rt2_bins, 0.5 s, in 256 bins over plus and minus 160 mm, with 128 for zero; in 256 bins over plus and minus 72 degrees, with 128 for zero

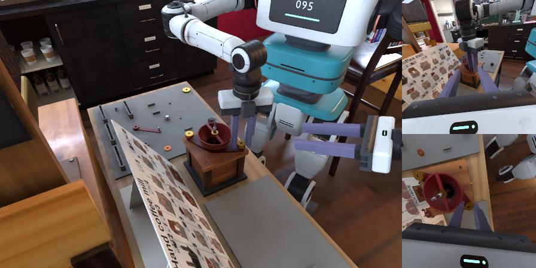R 440 5 932, 0 0 -100, -70 71 0, 29. L 436 163 1037, 13 -95 -29, -99 -13 -1, 54. Base. Camera 933 272 1455, -57 -48 -66, -62 78 -3

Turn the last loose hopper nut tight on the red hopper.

0 128 128 128 128 128 128 222 128 128 128 128 128 128 147 128 128 128
